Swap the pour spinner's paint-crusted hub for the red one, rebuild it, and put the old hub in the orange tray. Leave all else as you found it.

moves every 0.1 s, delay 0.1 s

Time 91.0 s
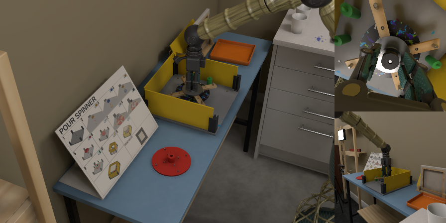C540 R528770619499600500522500598048e626651583

hold
R500500500500500500460
R500500500500500500460
R500500499500500500460
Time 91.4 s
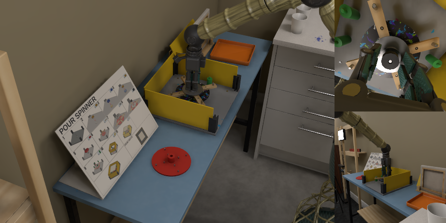C540 R528770619499600500523500597042e626651583

R500500499500500500466
R500500499500498500500
R501500499500491500500
R501499499500481500500
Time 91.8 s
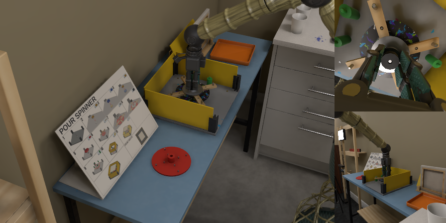C540 R528770619499600500521500598033e626651583

R501499500500465500500e507497527
R501499500500451500500
R501500500500445500500e509499543
R501500500500445500500
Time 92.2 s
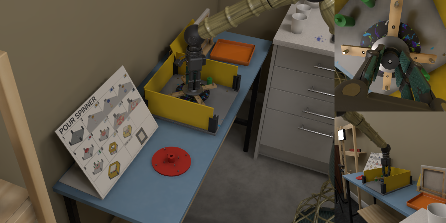C540 R528770619499600500473500596033e628650594

R501500500500444500500e508504545
R501500500500444500500
R500500500500444500500e507509544
R500500500500444500500
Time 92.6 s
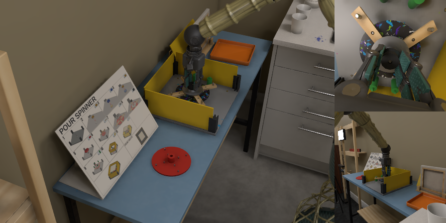C540 R528770619499600500411499545033e632651612

R500500500500444500500e506513543
R500500500500445500500
R500500500500445500500
R500500500500445500500e504520537
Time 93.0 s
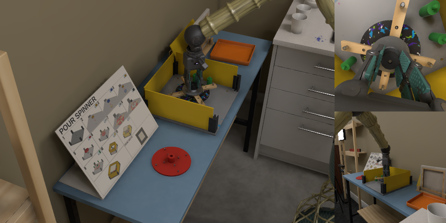C540 R529770618499600501411500454033e635657633

R500500500500445499500
R500500500500445499500
R500500500500444499500e501522531
R499500500500444500500
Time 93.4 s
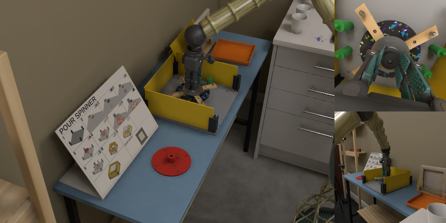C540 R529770619499600500464500407033e636664644

R499500500500445500500e500522525
R499500499500444500500
R499500499500445500500e499522522
R500500499500445500500
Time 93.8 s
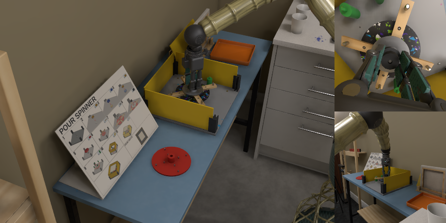C540 R529770619500600500554500416033e636676658

R500501499500444500500e499521518
R500501499500444500500
R500501499500446500500e498521515
R500501499500447500500
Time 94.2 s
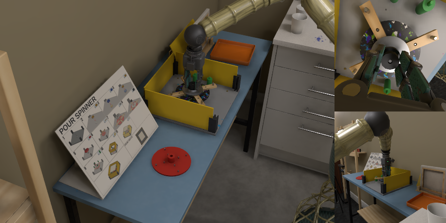C540 R529770619499600500596501473033e636682663

R500501499500447500500e498519512
R500501498500447499500
R500501498500447499500e498518510
R500501498500447500500
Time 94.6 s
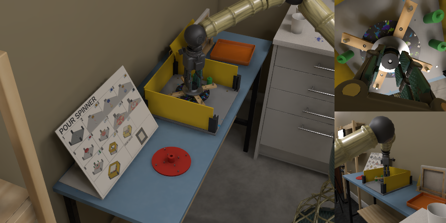C540 R528770619499600500587501550033e636690668

R501501499500447499500e498517509
R501501499500447499500
R501501499500447499500e497515506
R501501499500447499500
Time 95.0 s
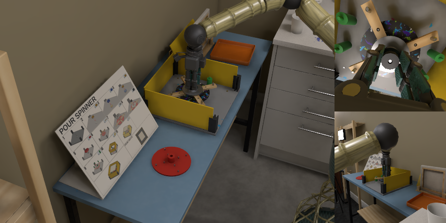C540 R528770619499600500526500597033e635697672

R501501499500461499500e498511504
R501501499501482500515
hold
R500501499500500499500
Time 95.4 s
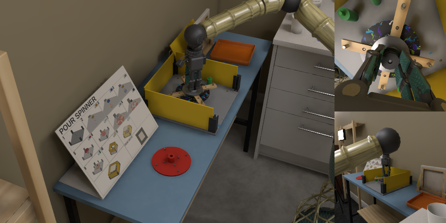C540 R528770619499600500471500596035e635701674

hold
hold
R501499499500513500500
R500499499500534500500e501491496
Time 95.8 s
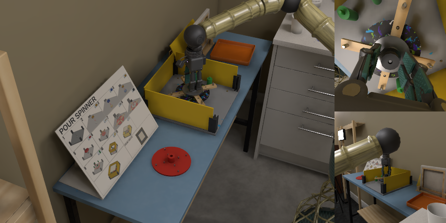C540 R529770619500600500473500596048e635701674

R500499499500548500500
R500500500501552500500e502487494
R500500500501552500500
R500500499500553500500e502485493
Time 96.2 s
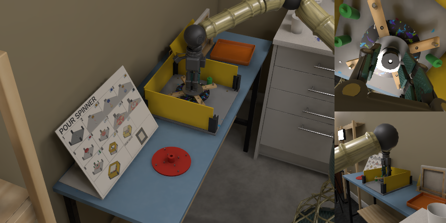C540 R529770619500600500532500595048e635697672

R500499499500554501500
R500499500500554501500e502484491
R500499500500554500500
R500500500500554500500e501483489
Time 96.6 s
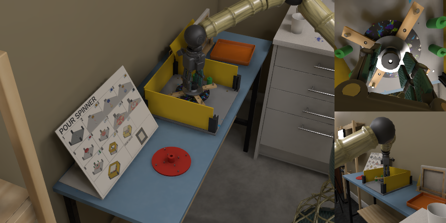C540 R528770619499600500590501543048e636690668

R500499499500554500500
R501499499500554500500e501482487
R500499499500554500500
R500500500500554500500e500482484
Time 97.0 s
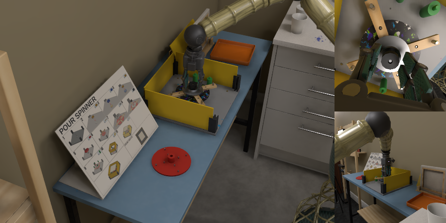C540 R529770619499600500593501464048e636682663

R500499500500554500500
R500500499500555500500e500480480
R500499499501555500500
R500499500501554500500e499480477
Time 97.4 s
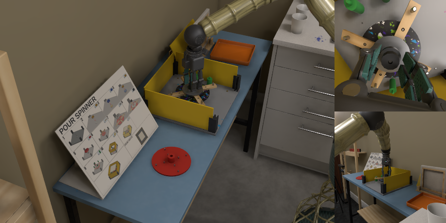C540 R529770619499600500537500407048e636673655

R500499500500543500500
R500500500500522500500
R500500500
hold
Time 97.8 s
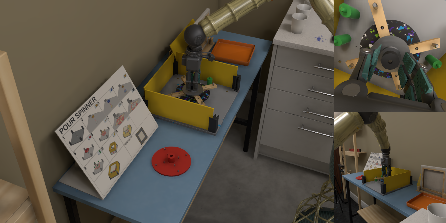C540 R528770619500600500477500403048e636667647

hold
R500499500500500500500
R500498499
hold
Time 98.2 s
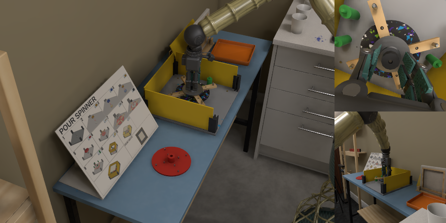C540 R529770619500600500478500403048e636667647

hold
R500499500500500500460
R500500500500500500460
R500500500500500500460
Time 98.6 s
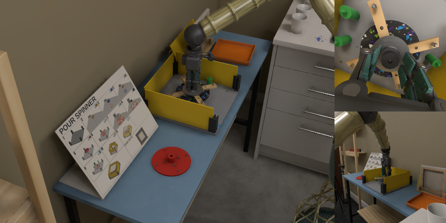C540 R529769619500600500477500403048e636666647

R500500500500500500466
R500500500500499500500
R500499500500492500500
R500499500500483500500
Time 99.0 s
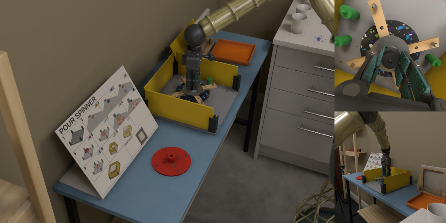C540 R529769619500600500478500402033e636666647

R501499500500468500500e501513517
R501499500500455500500
R500499500500449500500
R500499499500448500500e500521521
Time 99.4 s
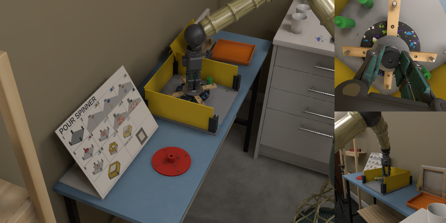C540 R529769619499600500522500403033e636671653

R500499499500448500500
R500499499500448500500e499521518
R500499499500448499500
R500500499500447499500
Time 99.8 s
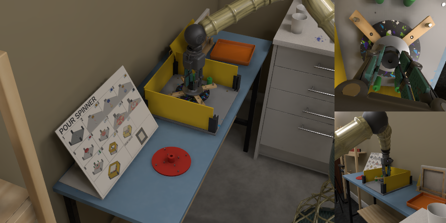C540 R529769619499600501584501446033e636680661

R501500499500448500500e499519514
R501500499500448499500
R501500500500448499500e498519511
R500500499500448499500
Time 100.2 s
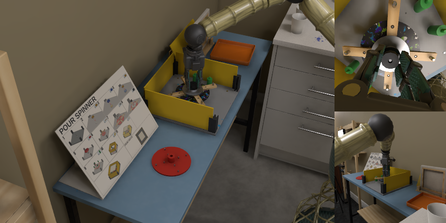C540 R529769619499600500595501532033e636690668

R500500499500447499500e497517509
R500500499500447499500
R500500499500448499500e497516507
R500500499500448499500
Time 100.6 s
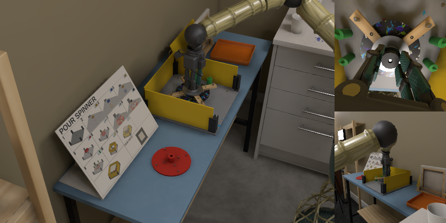C540 R529769619499600500553501585033e636695671

R500500499501448499500e498515506
R500500499501451500500
R500500499500469500500
R500500499501489500515
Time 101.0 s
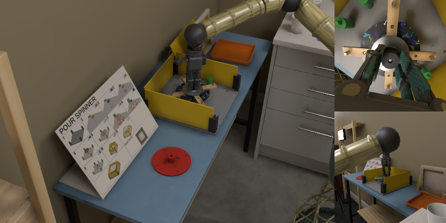C540 R529769619499600500474500597033e635701674

hold
R500500499500500500500
hold
R501500500500504500500
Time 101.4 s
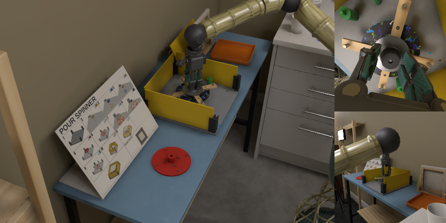C540 R528769619499600500470499596048e635701674

R501500500500522500500e500496498
R500499499500541500500
R500499499500550500500e501487494
R500499499500552500500
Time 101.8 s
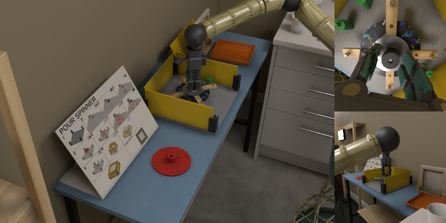C540 R529769619499600500502500600048e635699673

R500500500500553500500e501486493
R500499500500552500500
R500500500500552500500e501486492
R500499499500552500500
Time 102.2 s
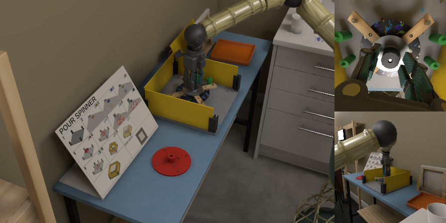C540 R529769619499600500572500570048e636693670

R500500500500553500500e501484490
R500499499501552500500
R500499499501552500500e501483488
R500499499500552500500
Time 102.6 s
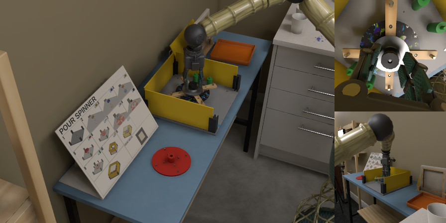C540 R529769619500600500599500488048e636684664

R500500500500552500500e502483487
R500499500500553500500
R500499499500552501500e501481483
R500499499500548500500
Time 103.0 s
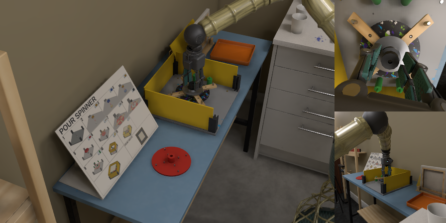C540 R529769619500600500569500428048e636678659

R500499500500530500500
R500500500501511500500
hold
hold
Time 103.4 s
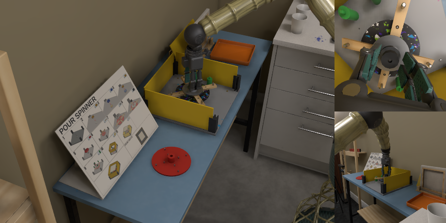C540 R529769619499600500529500404048e637672654

R500499500500500500460
R500499500500500500460
R500500500500500500460
R500500500500500500490
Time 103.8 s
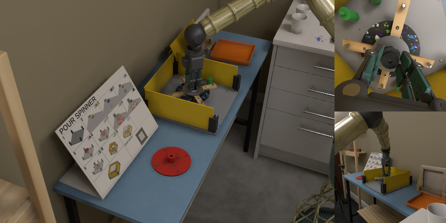C540 R529769619499600500529501404034e637672654

R500500500500498500490
R500499500500492500490e500505506
R500498500500483500500
R500498500500468500500
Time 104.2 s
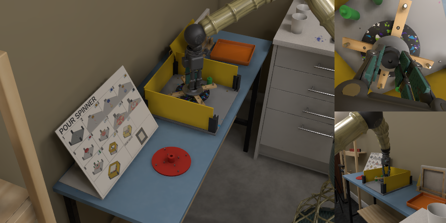C540 R529769619499600501534501406033e636673655

R500498499500455500500e500517516
R500498499500449500500
R500498499499448500500e499520517
R500498499500448500500
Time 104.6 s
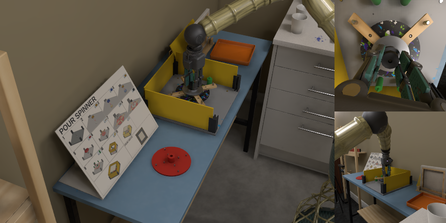C540 R529769619499600501581501442033e637679661

R500498499500447499500e499520514
R500498499500448499500
R500498499499448499500e499518512
R500498499499448499500
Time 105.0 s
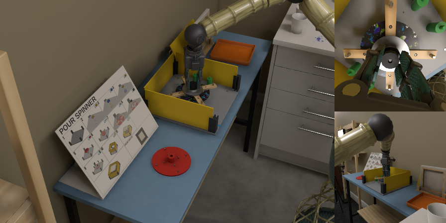C540 R529769619499600501599501516033e636687667

R500498499500448499500e499517510
R500499499500448500500
R500499499500449499500e498516508
R500499499500448499500
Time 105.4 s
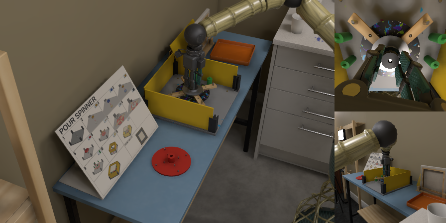C540 R529769619499600500559501581033e636695671

R500498499500451500500e499513506
R501496499500469500500
R501496499
R500497500
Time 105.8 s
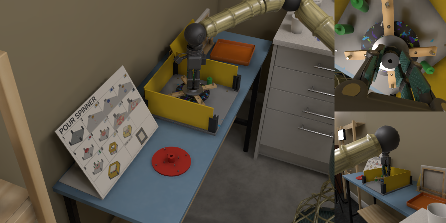C540 R529768619499600500498500600033e635700673

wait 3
R500500499
hold
R500500498
hold
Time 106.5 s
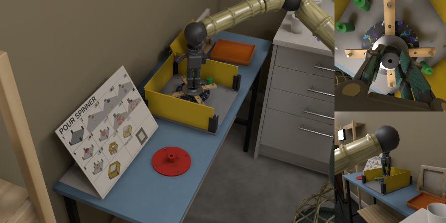C540 R529767619499600500497500600033e635699673

hold
R500496499
R500493499
R501491499
R503493499
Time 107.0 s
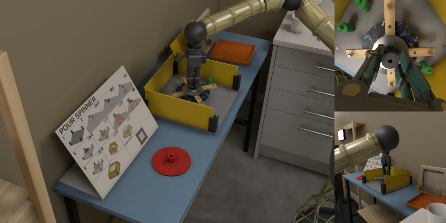C540 R529766619499600500497500600033e635699673

R514496498500504500500
R527498496500508500500e518495511
R541499495500511500500e527494517
R551503493500514500500e533493519
